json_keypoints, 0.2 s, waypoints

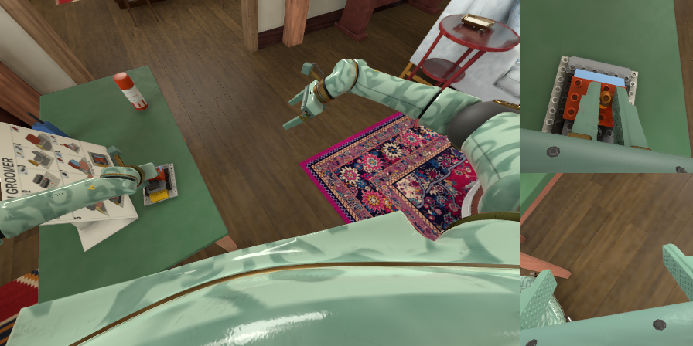R 567 -235 224, 30 57 -76, 89 -46 0, 110. L 536 306 101, 64 7 -76, 11 -99 0, 14. Base. Camera 114 -15 685, 47 -11 -88, -23 -97 0
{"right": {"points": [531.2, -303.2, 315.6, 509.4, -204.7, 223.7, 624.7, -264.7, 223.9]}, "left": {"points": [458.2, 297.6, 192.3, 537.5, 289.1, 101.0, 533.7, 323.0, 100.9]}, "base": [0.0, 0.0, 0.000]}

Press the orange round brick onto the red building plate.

{"right": {"points": [531.1, -303.3, 315.7, 509.3, -204.7, 223.8, 624.6, -264.8, 224.0]}, "left": {"points": [457.3, 296.9, 187.8, 535.8, 295.1, 96.5, 533.6, 315.5, 96.5]}}
